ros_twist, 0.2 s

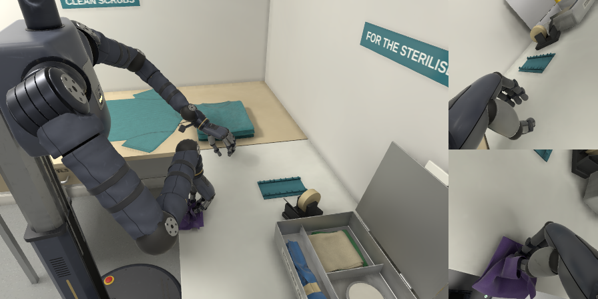R 342 -55 886, -45 5 -89, 85 -29 -44, 0, tips 15 38 126, 21 51 126, 4 49 127, -13 47 122, -28 49 109. L 517 180 912, 26 -23 -94, -70 63 -35, 34, tips 15 -22 124, 21 -71 126, 4 -72 125, -12 -72 122, -28 -74 109. Base. Camera 236 -794 1611, 23 80 -56, 96 -28 -1

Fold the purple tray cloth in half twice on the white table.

right_twist: {linear: {x: 0.008, y: -0.003, z: -0.005}, angular: {x: 0.00, y: 0.00, z: 0.00}}
right_gripper: {position: 0.000}
right_thumb: {thumb_x: 0.000, thumb_y: 0.000, thumb_z: 0.000}
right_index: {index_x: 0.000, index_y: 0.000, index_z: 0.000}
right_middle: {middle_x: 0.000, middle_y: 0.000, middle_z: 0.000}
right_ring: {ring_x: 0.000, ring_y: 0.000, ring_z: 0.000}
right_little: {little_x: 0.000, little_y: 0.000, little_z: 0.000}
left_twist: {linear: {x: 0.000, y: 0.000, z: 0.000}, angular: {x: 0.00, y: 0.00, z: 0.00}}
left_gripper: {position: 0.033}
left_thumb: {thumb_x: 0.000, thumb_y: 0.000, thumb_z: 0.000}
left_index: {index_x: 0.000, index_y: 0.000, index_z: 0.000}
left_middle: {middle_x: 0.000, middle_y: 0.000, middle_z: 0.000}
left_ring: {ring_x: 0.000, ring_y: 0.000, ring_z: 0.000}
left_little: {little_x: 0.000, little_y: 0.000, little_z: 0.000}
cmd_vel: {linear: {x: 0.000, y: 0.000}, angular: {z: 0.00}}
